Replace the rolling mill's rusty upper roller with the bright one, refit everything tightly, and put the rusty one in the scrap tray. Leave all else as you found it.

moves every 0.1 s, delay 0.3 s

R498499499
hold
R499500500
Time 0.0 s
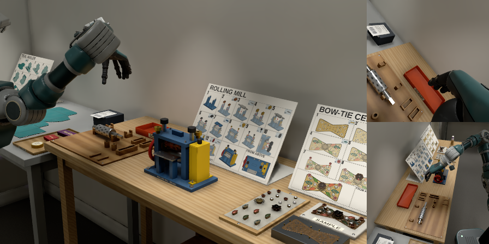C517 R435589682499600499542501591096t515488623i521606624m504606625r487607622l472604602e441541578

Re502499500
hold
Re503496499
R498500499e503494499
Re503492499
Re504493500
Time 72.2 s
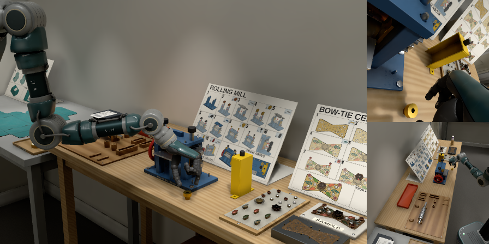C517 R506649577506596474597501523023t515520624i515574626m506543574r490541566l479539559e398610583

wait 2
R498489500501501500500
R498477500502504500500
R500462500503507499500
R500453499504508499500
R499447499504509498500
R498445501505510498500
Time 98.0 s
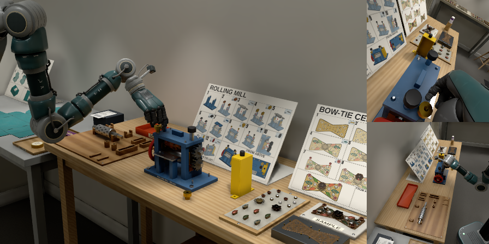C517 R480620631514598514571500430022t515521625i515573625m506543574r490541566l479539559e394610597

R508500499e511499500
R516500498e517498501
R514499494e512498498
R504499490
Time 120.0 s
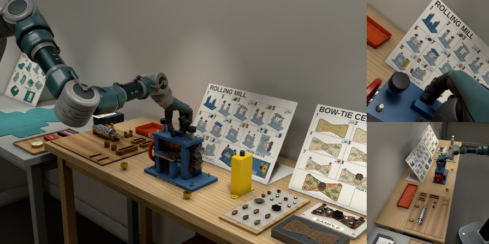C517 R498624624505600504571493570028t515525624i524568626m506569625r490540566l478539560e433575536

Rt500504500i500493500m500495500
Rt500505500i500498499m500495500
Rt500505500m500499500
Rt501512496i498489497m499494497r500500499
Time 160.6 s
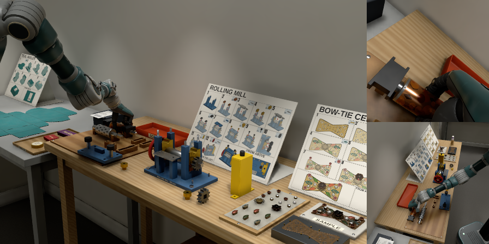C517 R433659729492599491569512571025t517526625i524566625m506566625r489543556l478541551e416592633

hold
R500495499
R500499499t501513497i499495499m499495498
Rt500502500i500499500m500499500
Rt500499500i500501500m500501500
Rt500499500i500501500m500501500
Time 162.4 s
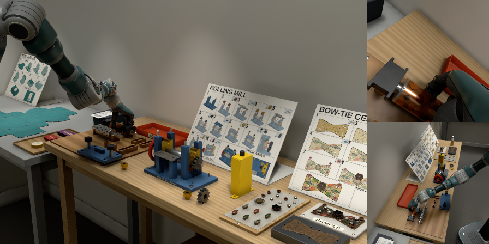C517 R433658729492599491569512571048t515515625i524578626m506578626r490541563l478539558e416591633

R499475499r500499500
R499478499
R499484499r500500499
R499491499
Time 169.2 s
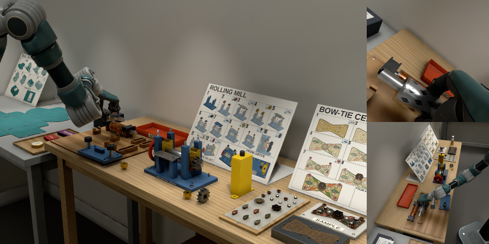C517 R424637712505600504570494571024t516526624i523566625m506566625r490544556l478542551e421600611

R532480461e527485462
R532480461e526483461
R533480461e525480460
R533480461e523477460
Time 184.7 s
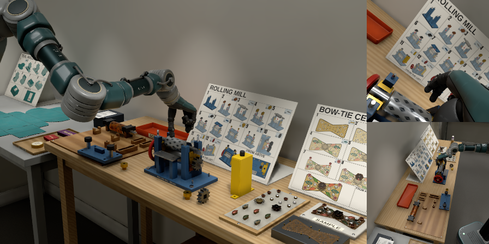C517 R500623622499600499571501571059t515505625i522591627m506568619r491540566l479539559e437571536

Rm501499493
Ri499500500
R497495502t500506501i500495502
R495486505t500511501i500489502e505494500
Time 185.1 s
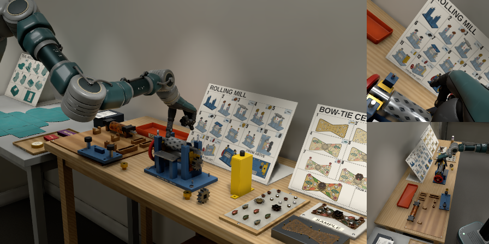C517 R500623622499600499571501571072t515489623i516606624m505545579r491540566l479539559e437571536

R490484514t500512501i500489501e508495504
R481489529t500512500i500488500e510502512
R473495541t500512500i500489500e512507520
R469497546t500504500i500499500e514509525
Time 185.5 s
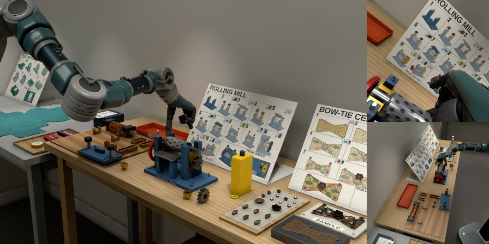C517 R499621623499600499571501571062t515495624i515600625m506544574r491540566l479539559e437571536

R468498547t500508500i500492500m500500499l500501499e515509529
R468499547t500501500i500498500m500499500l500501500e515509532
R469500546t500503500i500496500e515508535
R468502546t500505500i500494500e513509537
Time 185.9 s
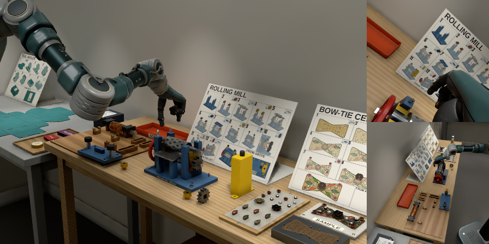C517 R489618638499600499571501571042t515508624i515587626m506544574r491540566l479539559e442573544

R468505546t501517498i501483498m500500497r499500498l500500498
R468507546t500501500i500498500m500501500r499500500l500499500
R469509545t500495500i500505500r500500501
R469512544
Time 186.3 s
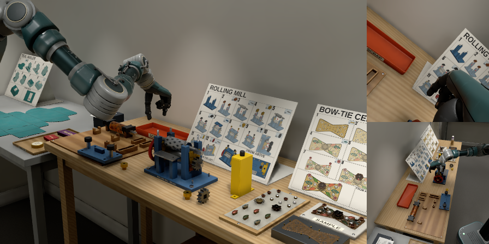C517 R476618658500600499571501571035t515512625i515582626m506543574r491540566l479540559e448577558

R468513544
R468512544i500501500
R468512544501500500500
R469512544
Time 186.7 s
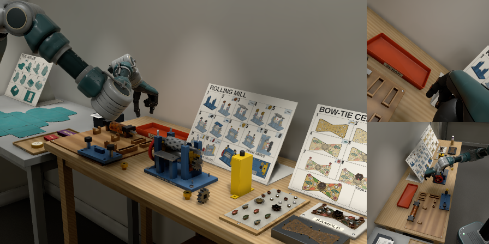C517 R463622677500600498571501571033t515513624i515580625m506544574r490540566l479539559e448583578

R469512544
R469512544
R469512544
R469512543
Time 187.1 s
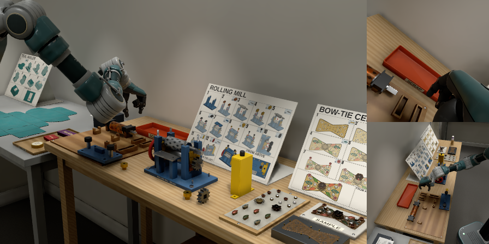C517 R450628697500600499571501571035t515512624i515581625m506544574r490540566l479539559e440591597

R469512543
R468512543
R469511543
R470511542
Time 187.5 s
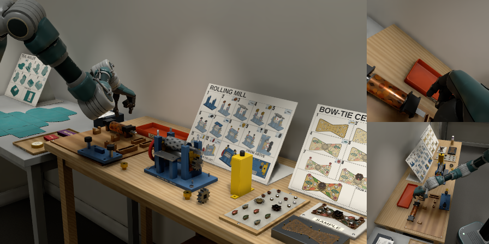C517 R438634716500600499571501571035t515512624i515581625m506544574r490540566l479539559e428594616

R473510537
R478508529
R486505518
R493501507
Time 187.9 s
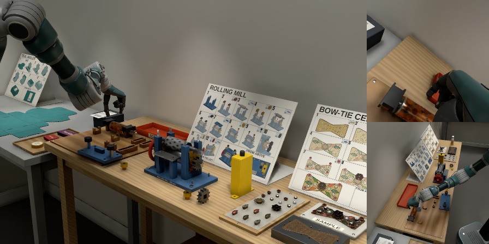C517 R425639735500600499571501571035t515512624i515581625m506544574r490540566l479539559e415591634

hold
hold
hold
R499500499
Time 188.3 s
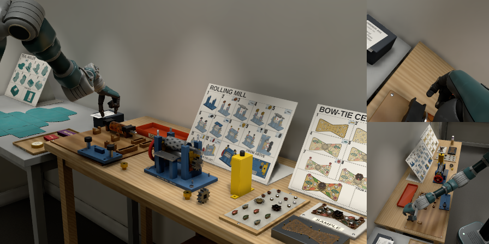C517 R418642744500600499571501571035t515512624i515581625m506544574r490540566l479539559e408587643

hold
R499499498
hold
hold
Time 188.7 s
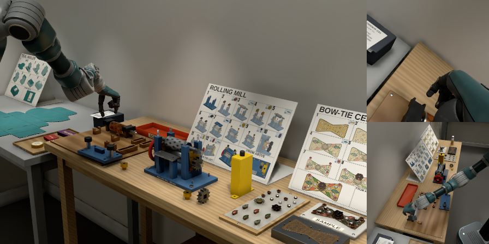C517 R419642744500600499571501571035t515512624i515581625m506544574r490540566l479539559e408587643

hold
R499508499500499500500
R499517500499498500500
R499521500
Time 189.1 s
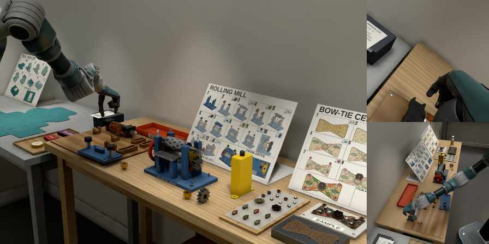C517 R419642744500600500571500571035t515512624i515581625m506544574r490540566l479539559e408587643

R499518500500499500500
R499511498
hold
hold
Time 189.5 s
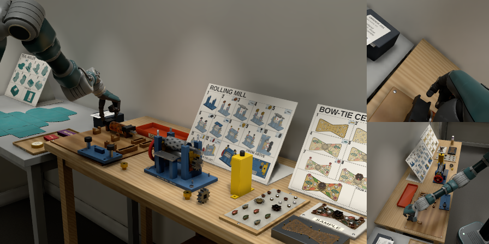C517 R419648744500600498569501572035t515512624i515581625m506544574r490540566l479539559e407586644

hold
Rt500503500i500497500
Rt500506500i500495500
Ri500495500
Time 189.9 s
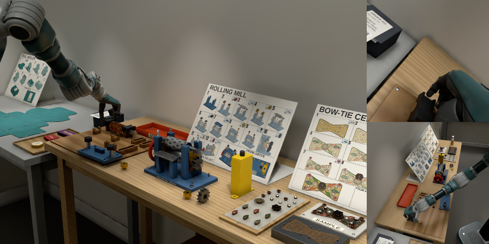C517 R419651744500600499569501572035t515512624i515581625m506544574r490540566l479539559e406587644

Rt500504500i500495500
Rt500504500i500495500
Ri500495500
Rt500504500i500495500
Ri500496499
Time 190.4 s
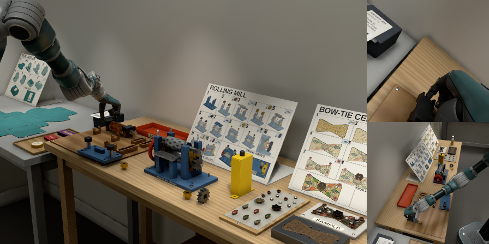C517 R419651744500600499569501572027t515518624i515575625m506544574r490540566l479539559e406587644

Rt501511498i501489498m500500497r500500498l500501498
Rt501519496i502482496r500500497l501500497
Rt501520495i502481495m500500497r500500497l501501497
Rt501521495i502480495m500500497r500500497l501501497
Rm500500497r500500497
Rm500500497r500500497l500500498
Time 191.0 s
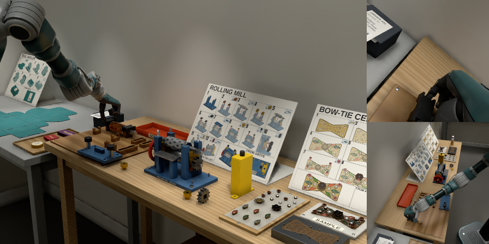C517 R419651744500600499569501572022t515520624i515571625m506544572r490540564l479539558e406587644

Rt502521495m500500497r500500497l500500498
R499497499
R499489499i503480494m500500497r500501497l500501498
R500479497
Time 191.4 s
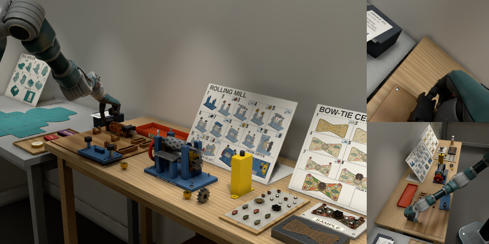C517 R419651744500600499569501572022t515521624i515571625m506544568r490540561l479540554e406587644

R505474488m500500497e516504488
R512475477t501521495m500501498r499501499l500501499
R519485464
R524495455
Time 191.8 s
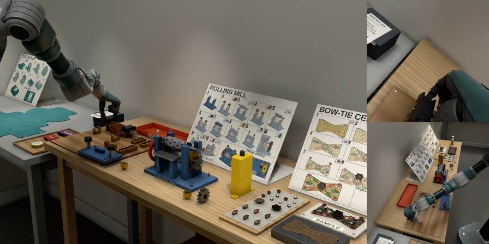C517 R419647744500600499569501572022t515521624i515571625m506544565r491541557l479541552e407587643

R527501450500501500500r500502499
R527500450
R526500450
R526501451e528501453
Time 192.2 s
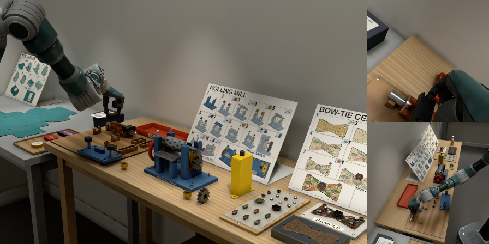C517 R427641730500600499569501572022t515521624i515570625m506545563r490542556l478542551e418593629

R526501451e527496453
R526501451e525493453
R526501450
R526501450
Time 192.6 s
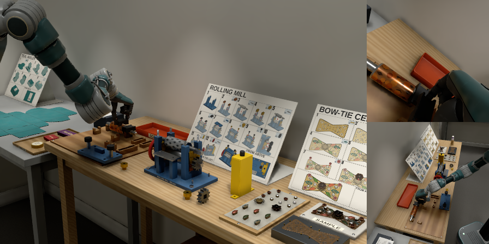C517 R438641709500600499570501572022t515521624i515570625m506545563r490543556l478542551e430596608

R526500451500501500500
R526500451
R526501451
R525504454
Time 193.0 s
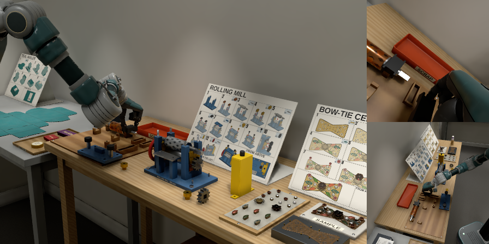C517 R450642688500600499570501572022t515521624i515570625m506545563r490543556l478542551e440592587

R519514463e507483470
R513523474
R506528487
R501528496
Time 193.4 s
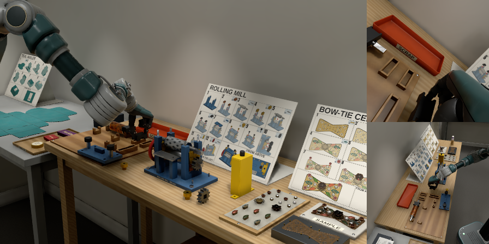C517 R461643667499600499570501571022t515521624i515570625m506545563r490543556l478542551e445584567

R498523500
R498516500
R499507500
R499502499
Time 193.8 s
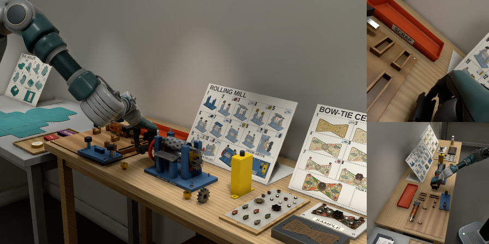C517 R465654660499600499570501571022t515521624i515570625m506545563r490543556l478542551e444584563

hold
hold
hold
R499501499
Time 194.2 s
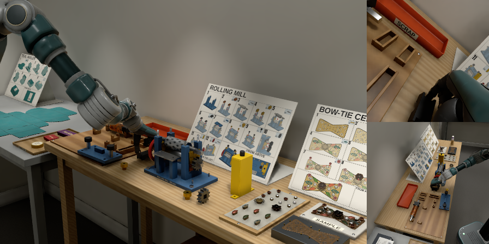C517 R465659661499600499570501571022t515521624i515570625m506545563r490543556l478542551e442586564

R499503499
R499504500
R499504500
R499499499
hold
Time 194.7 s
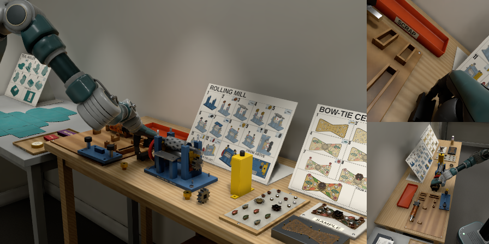C517 R465660660499600499570501571022t515521624i515570625m506545563r490543556l478542551e441587564

hold
hold
hold
hold
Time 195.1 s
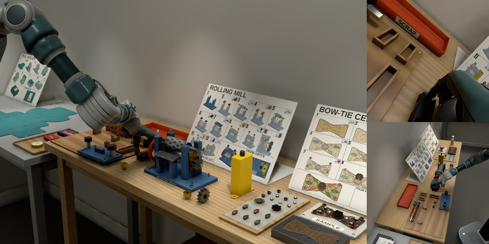C517 R465660660499600499570501571022t515521624i515570625m506545563r490543556l478542551e441587564

Rt500519495i503482495
Rt500509499i501492499
Rt500499500i500501500
hold
Rt501499500i500501500
Rt500498500i500502500
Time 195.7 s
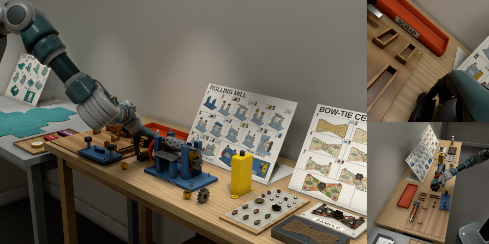C517 R465660660499600499570501571023t514520624i515571625m506545563r490543556l478542551e441587564

Rt500496500i500504500
Rt500495500i500506500m500499505r500498504l500498504
Rt500497500m500499506r500499503l500499503
Rt501499500m500500506r500498506l501498505
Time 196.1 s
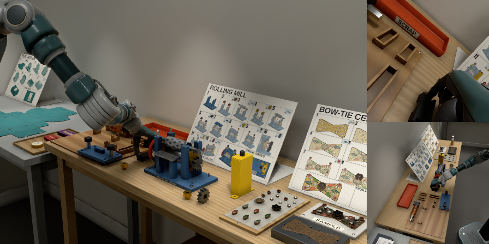C517 R465660660499600499570501571026t515518625i514573625m506545563r490543556l478542551e441587564

Rm500500506r500499504l500500503
R499494500m500499505r500500504l500500503
R499486500r500500502l500500502
R499481499m500500502r500500502
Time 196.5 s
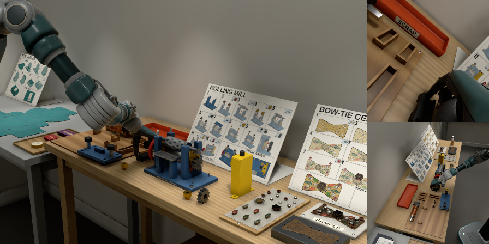C517 R465660660499600499570501571032t514514625i514579625m506544569r490542560l478540555e441587564

R499481499r500500502l500500501
R499486500r500500502l501500501
Rr500499501
Rr500499501
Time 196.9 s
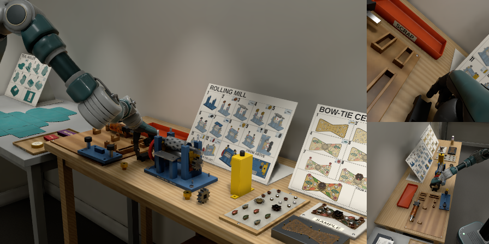C517 R465656660499600499570501571032t515514625i514579625m506543574r490541564l478540558e443585563

Rl500499501
R498500499500501500500
R499500499500516500500
R500499499499537500500e469534519
R498499500499550500500
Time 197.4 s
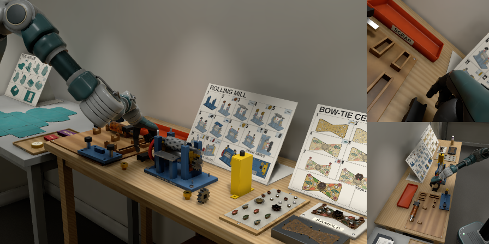C517 R465652661499600499570501571032t515514625i514579625m506544574r490540566l479539559e444584562

R498500501499554499500
R499500500499554499500e464528550
R499500500499554499500
R499500499499554499500
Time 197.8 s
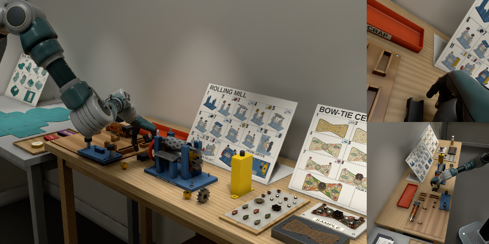C517 R465652660498600499594502534032t515514625i514579625m506544574r490540566l479539560e433595569

R498500499499553499500e479505558
R498499499499538499500
R498498499499517500500
R499499498500505500500
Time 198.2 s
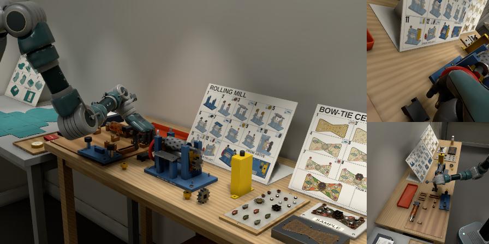C517 R465652661499600499591501458032t515514625i514579625m506544574r490540566l479539560e418605592

hold
hold
hold
hold
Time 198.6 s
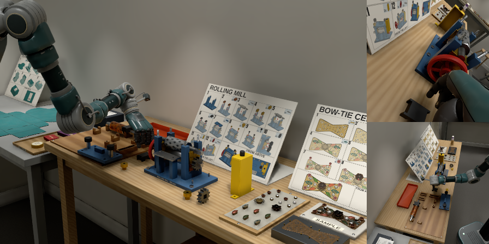C517 R465652661499600499571500429032t515514625i514579625m506544574r490540566l479539560e415605602

R499492499t500503500i501497500
R499487499t500506500i501494500m500500499r500500499l500500499
R499495498500500499500t500502500i500498500m499500500r499500500l500501500
R498508498t500506499i500494499m500500499r500500499
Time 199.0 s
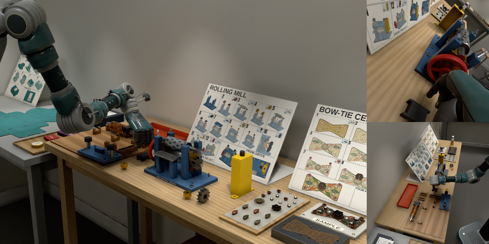C517 R465652661499600499571500429032t515514625i514579625m506544574r490540566l479539560e415605602

R498509499t500499500i500501500m500500501r500501500
Rt500499500i500502500l501500500
R499499499
hold
